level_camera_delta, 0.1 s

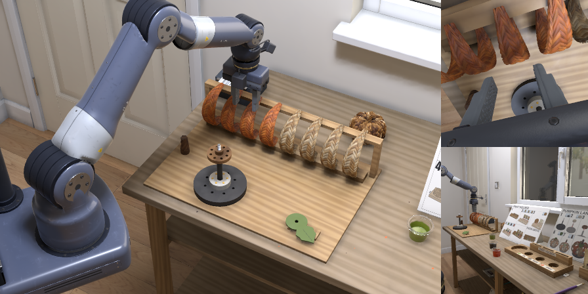R 43 1203 1469, 0 100 0, 86 0 -50, 47. Base. Camera 2115, -1 68 73, 100 2 0

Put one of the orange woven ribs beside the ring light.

R502507502501501499500 B500500500
